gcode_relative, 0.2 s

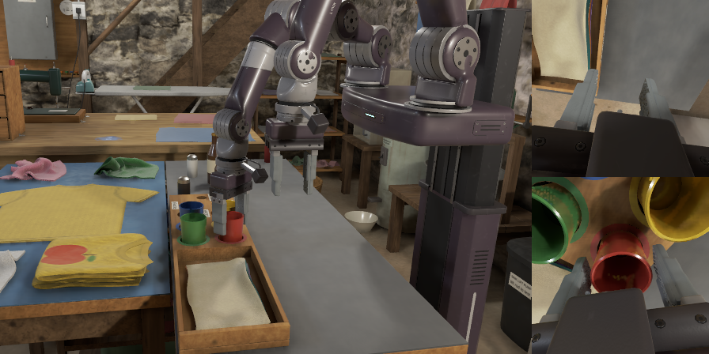R 460 66 74, 0 0 -100, -70 -71 0, 70. L 378 269 221, -1 0 -100, -100 1 1, 49. Base. Camera 606 1093 486, -20 -94 -28, -98 20 3

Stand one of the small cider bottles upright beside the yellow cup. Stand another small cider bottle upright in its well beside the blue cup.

T1 G91 G1 X-0.3 Y-0.6 Z9.9
